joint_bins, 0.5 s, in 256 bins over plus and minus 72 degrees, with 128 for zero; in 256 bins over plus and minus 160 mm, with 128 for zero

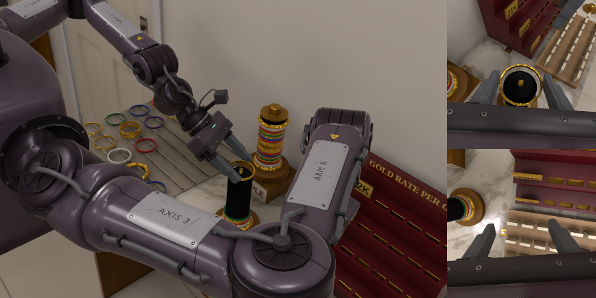R joints 126 76 -125 109 -72 11 112, 474 -345 168, 19 20 -96, 21 -97 -16, 78. L joints 100 23 -107 113 -29 -18 -69, 462 -145 190, 36 -68 -64, -88 -47 0, 63. Torso joints 758. Base. Camera -62 -659 797, 54 59 -61, 76 -65 5

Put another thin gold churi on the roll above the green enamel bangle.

128 128 128 128 128 128 128 181 111 124 115 118 148 121 109 140 128 128 128 128
